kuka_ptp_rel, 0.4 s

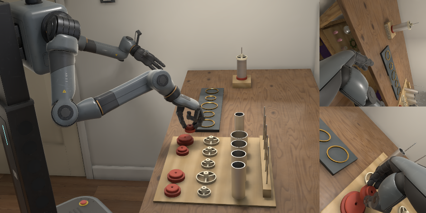R joints -24 22 17 122 14 -70 25, 384 -500 85, -1 0 -100, 84 -54 -1, 23, tips 17 25 123, 25 63 124, 6 67 125, -14 43 57. L joints 42 34 -49 39 -43 67 -161, 632 95 137, -33 -94 3, -68 26 68, 96, tips 17 13 122, 29 -106 123, 6 -107 125, -18 -107 121. Torso joints 679. Base. Camera -513 -1656 821, 50 76 -41, 81 -58 -8

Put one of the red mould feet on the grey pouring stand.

R: PTP_REL {A1 10.72, A2 0.18, A3 -9.54, A4 -6.08, A5 -5.72, A6 -1.57, A7 2.57}
R: GRIP(8.5)
R: SET_thumb({thumb_x 0.0, thumb_y -0.8, thumb_z 0.9})
